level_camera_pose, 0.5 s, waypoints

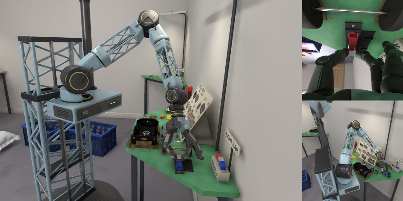R 140 500 831, 4 88 -47, 100 -7 -5, 14, tips 0 -22 175, 30 94 177, 0 16 178, -30 94 177. Camera 545, 1 28 96, 100 -2 0
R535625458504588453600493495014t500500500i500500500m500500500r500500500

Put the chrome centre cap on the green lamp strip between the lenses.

R535627458504589454600493495000t500508498i500499500m500487495r500499500
